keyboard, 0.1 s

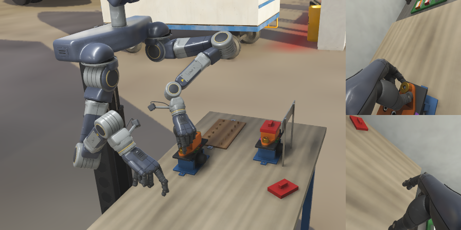R -119 661 959, 0 100 0, 88 0 -47, 95, tips 15 -8 124, 23 102 126, 6 102 126, -10 40 66, -21 39 59. L -11 707 1271, 0 100 0, -34 0 94, 11, tips 18 -28 124, 15 -65 125, 7 -45 63, -10 -43 56, -22 -41 51. Base. Camera 1668, -3 40 92, 100 7 0

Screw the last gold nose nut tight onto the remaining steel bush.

R> x1 L> r2 z4 thumb 0 2 0 index 0 -2 0
